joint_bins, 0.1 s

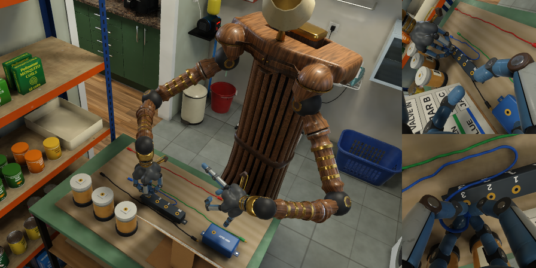R joints 36 57 -80 94 62 -96 9, 692 -98 91, -1 10 -99, 72 69 6, 7, tips 0 -15 175, 12 0 174, 0 12 174, -15 0 174. L joints 75 52 -80 112 105 -81 35, 582 194 254, -1 -83 -55, -100 -2 4, 27, tips 0 24 163, 146 0 157, 0 -23 163, -146 0 158. Torso joints 440. Base. Camera 1339 731 1364, -58 -50 -65, -71 69 11

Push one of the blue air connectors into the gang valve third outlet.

128 128 128 128 128 128 128 0 128 128 128 128 128 128 128 128 128 128 128 128 128 128 128 128 128 128 128 36 128 128 128 128 128 128 128 128 128 128 128 128 128 128 128 128
